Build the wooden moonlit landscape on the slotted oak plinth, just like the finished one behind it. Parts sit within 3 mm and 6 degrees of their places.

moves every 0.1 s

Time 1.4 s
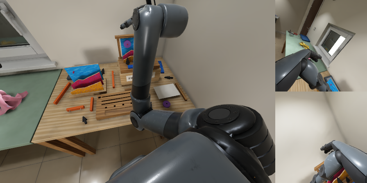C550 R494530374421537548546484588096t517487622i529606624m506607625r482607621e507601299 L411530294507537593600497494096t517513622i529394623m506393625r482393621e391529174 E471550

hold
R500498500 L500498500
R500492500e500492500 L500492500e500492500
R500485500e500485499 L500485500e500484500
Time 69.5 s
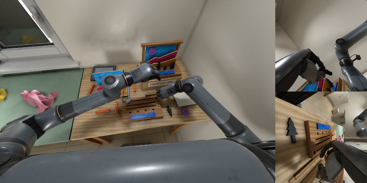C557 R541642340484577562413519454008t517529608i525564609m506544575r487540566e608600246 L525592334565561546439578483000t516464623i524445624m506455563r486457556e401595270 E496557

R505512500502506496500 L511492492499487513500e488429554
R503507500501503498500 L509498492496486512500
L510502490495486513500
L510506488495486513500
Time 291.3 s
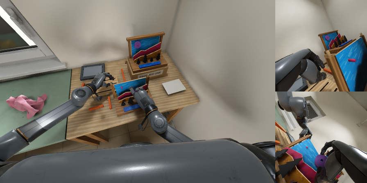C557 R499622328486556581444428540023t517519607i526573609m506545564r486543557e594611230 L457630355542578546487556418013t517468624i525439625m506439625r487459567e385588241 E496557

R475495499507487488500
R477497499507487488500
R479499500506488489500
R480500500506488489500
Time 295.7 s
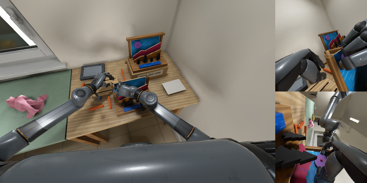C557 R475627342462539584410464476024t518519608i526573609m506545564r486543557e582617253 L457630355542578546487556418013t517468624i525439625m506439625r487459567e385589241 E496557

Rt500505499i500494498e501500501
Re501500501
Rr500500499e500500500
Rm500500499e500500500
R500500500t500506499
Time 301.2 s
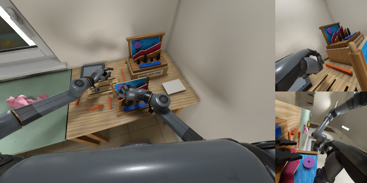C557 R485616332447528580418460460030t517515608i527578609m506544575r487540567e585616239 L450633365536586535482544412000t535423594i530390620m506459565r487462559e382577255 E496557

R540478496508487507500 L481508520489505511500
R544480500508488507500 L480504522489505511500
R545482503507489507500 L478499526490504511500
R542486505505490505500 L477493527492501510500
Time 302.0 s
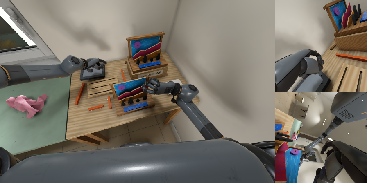C557 R513605333426509567437458435030t517515608i527578609m506544575r487540567e595611238 L435631382516597516474520406000t535423594i530390620m506459565r487462559e388546282 E496557

R502499501
L500500500
L500500500500500500500
B501500499
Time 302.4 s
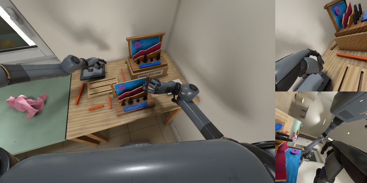C557 R514605334426509567436458436030t517515608i527578609m506544575r487540567e595611238 L435631382516597516474520406000t535423594i530390620m506459565r487462559e388545282 E496557

B508500488
B521499471
R501502503500500500500 L502502503 B531499456
B532499454
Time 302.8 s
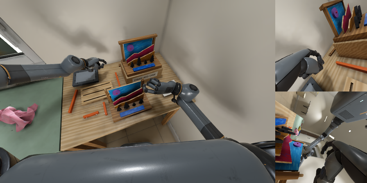C557 R514605334426509567436458436030t517515608i527578609m506544575r487540567e595611238 L435631382516597516474520406000t535423594i530390620m506459565r487462559e388546278 E496558

B524499466
B510500484
R498496493 L498495493
hold
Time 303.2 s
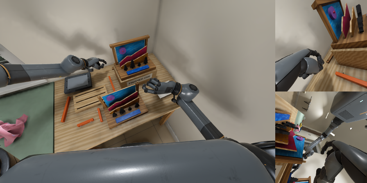C557 R514605333426509567437458435030t517515608i527578609m506544575r487540567e595611237 L435631382515598516474520406000t535423594i530390620m506459565r487462559e388545281 E496557

hold
hold
L501503503
hold
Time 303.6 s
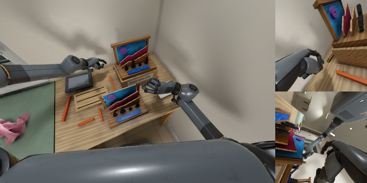C557 R513605333426509567436458435030t517515608i527578609m506544575r487540567e595611237 L435631382516597516474520406000t535423594i530390620m506459565r487462559e388545281 E496557

hold
hold
hold
L503506505
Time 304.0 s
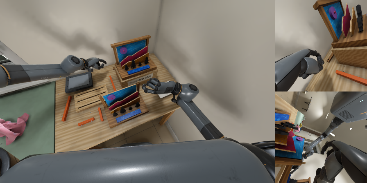C557 R514605334426509567436458435030t517515608i527578609m506544575r487540567e595611238 L435631382516597516474520406000t535423594i530390620m506459565r487462559e388545282 E496557

L506511509
L508517513
L510521517
L512525520
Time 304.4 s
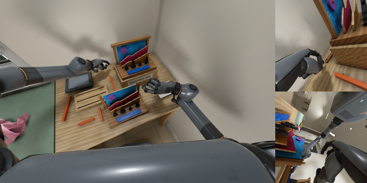C557 R514605334426509567436458435030t517515608i527578609m506544575r487540567e595611238 L438638388516597516474520406000t535423594i530390620m506459565r487462559e393553287 E496557

L513526521
L511524518
L509520515
L507514511
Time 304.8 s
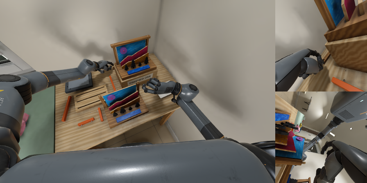C557 R514605334426509567436458435030t517515608i527578609m506544575r487540567e595611238 L443649396516597516474520406000t535423594i530390620m506459565r487462559e402566292 E496557

L505509507
L502505504500499500500
hold
hold
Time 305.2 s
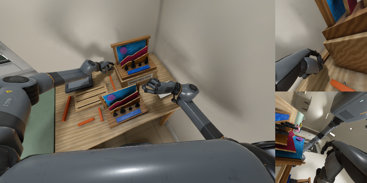C557 R514605334426509567436458435030t517515608i527578609m506544575r487540567e595611238 L444651398516597516475519405000t535423594i530390620m506459565r487462559e405569293 E496557

L500499499
hold
L500500500
L501502500
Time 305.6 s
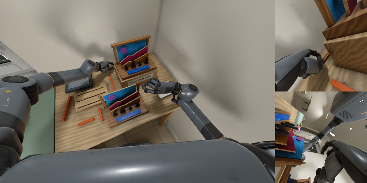C557 R514605334426509567436458435030t517515608i527578609m506544575r487540567e595611238 L444651398516597516475520405000t535423594i530390620m506459565r487462559e404568293 E496557

L501504501
L501505501
L501506500
L500506500
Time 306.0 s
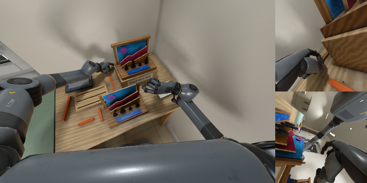C557 R514605334426509567436458435030t517515608i527578609m506544575r487540567e595611238 L444654398516597516475519405000t535423594i530390620m506459565r487462559e406571293 E496557

L500505500
L500504500
L500503500
L500503500
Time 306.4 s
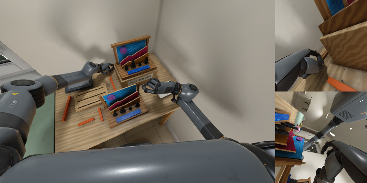C557 R514605334426509567436458435030t517515608i527578609m506544575r487540567e595611238 L444655398516597516475519405000t535423594i530390620m506459565r487462559e407573293 E496557

hold
L500502500
L501502500
L501502500
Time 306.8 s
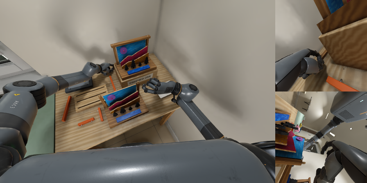C557 R514605334426509567436458435030t517515608i527578609m506544575r487540567e595611238 L445656398516597516475519405000t535423594i530390620m506459565r487462559e407574293 E496557

L500501500
hold
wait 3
L499501500i500501501
hold
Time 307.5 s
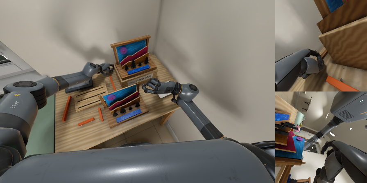C557 R514605334426509567436458435030t517515608i527578609m506544575r487540567e595611238 L444657398516597516475520405000t535423594i530389621m506459565r487462559e407574293 E496557

hold
L500502500
L499503500i500500499
L498503499
L496502499499500501500i500501500
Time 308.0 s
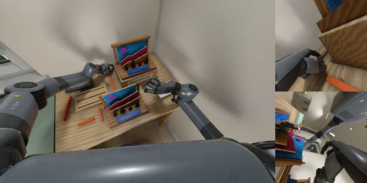C557 R513605334426509567436458435030t517515608i527578609m506544575r487540567e595611238 L444657398516597516474520405000t535423594i530388620m506459565r487462559e407575293 E496557

L493501498
L490500497498500501500
L487500495498500502500i500503502
L484499494497500502500i500504502
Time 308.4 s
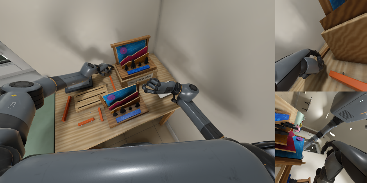C557 R514605334426509567436458435030t517515608i527578609m506544575r487540567e595611238 L441657397515598515474518405000t535423594i530387619m506459565r487462559e405573292 E496557

L480499493497500502500i499505502
L477499492497500503500i500504502
L476499492496499503500i500505502
L476499491496499503500
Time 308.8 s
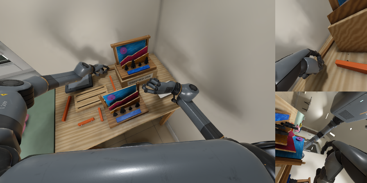C557 R514605334426509567436458435030t517515608i527578609m506544575r487540567e595611238 L431656393511599511474513404000t535423594i530388620m506459565r487462559e401569291 E496557

L476499491496500503500
L476499492496500503500i500505501
L475500492496500503500i500504501
L475500491496500503500i500504501
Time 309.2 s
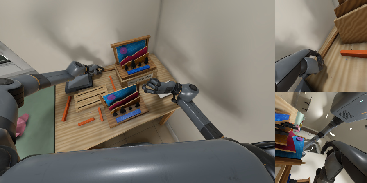C557 R513605334426509567436458435030t517515608i527578609m506544575r487540567e595611238 L420655390507600507473508404000t535423594i530390620m506459565r487462559e397565289 E496557

L475500491496500503500
L477500492496500503500
L478501492
L480502493
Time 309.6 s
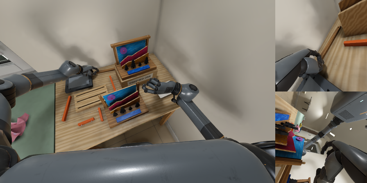C557 R513605334426509567436458435030t517515608i527578609m506544575r487540567e595611238 L410654386503600503473504404000t535423594i530390620m506459565r487462559e394563286 E496557

L483502494
L486502494
L488502495i500504502
L491502497
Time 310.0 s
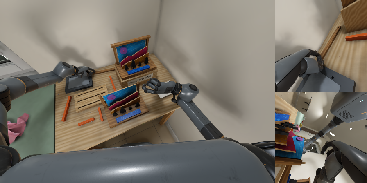C557 R513605334426509567436458435030t517515608i527578609m506544575r487540567e595611238 L404654383503600503473504404000t535423594i530390620m506459565r487462559e392563283 E496557

L495499499499500501500
L499496500
L503489500
L505482500i500501500
